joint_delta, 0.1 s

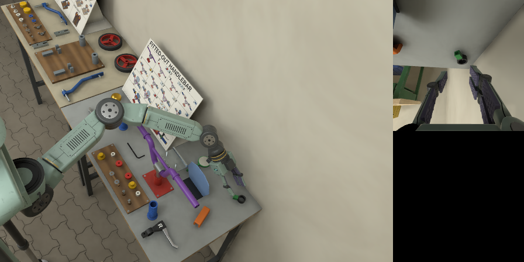R joints -23 107 108 71 40 44 -132, 894 -275 80, 21 -65 -73, 97 24 7, 48. Torso joints 599. Base. Camera 247 -650 1263, 44 45 -78, 81 -56 14

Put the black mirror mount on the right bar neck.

R527507544491500459408500 B500500500
